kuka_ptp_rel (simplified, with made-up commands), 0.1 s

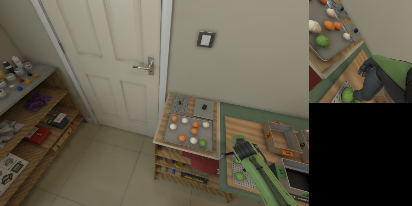R joints -9 36 92 -55 24, 416 -471 87, -11 -37 -92, 96 -29 0, 46, tips 14 16 124, 24 77 125, 6 78 125, -10 40 66. Torso joints 867. Base. Camera 129 -9 821, 67 -8 -74, -11 -99 0

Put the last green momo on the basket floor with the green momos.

PTP_REL {A1 1.37, A2 -2.54, A3 0.10, A4 0.63, A5 -4.92}
